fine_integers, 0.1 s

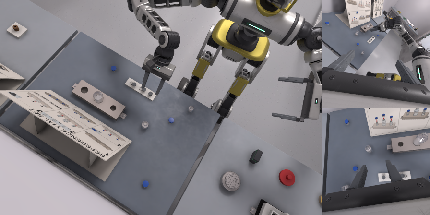R 487 -264 160, 56 1 -83, 2 -100 0, 50. L 392 150 340, 8 -89 -45, -89 -26 36, 110. Base. Camera 920 -131 1088, -38 -6 -92, -43 89 12
48658,-26368,16027,-30035,-340,-9102,5032,39167,15049,33983,18339,-10760,7641,11000,0,0,0

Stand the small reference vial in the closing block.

46819,-21534,15321,-29790,-1500,-9014,5032,39187,15054,33994,18337,-10756,7635,11000,0,0,0
